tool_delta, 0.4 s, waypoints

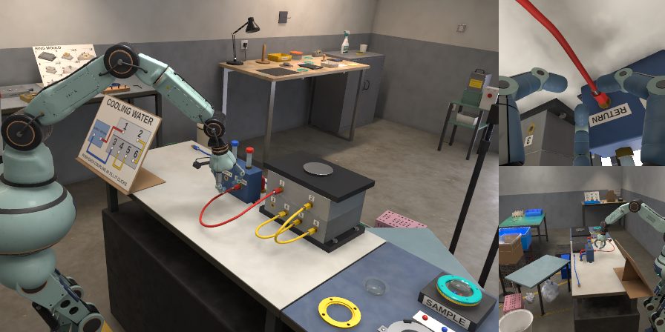R -36 682 1347, 18 97 14, 29 -19 94, 36, tips 0 -26 133, 23 13 133, -23 13 133. Base. Camera 1612, 3 40 91, 100 -7 0

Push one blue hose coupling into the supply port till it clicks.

R552526453491494473499t500500500i500500500m500500500 B500499500
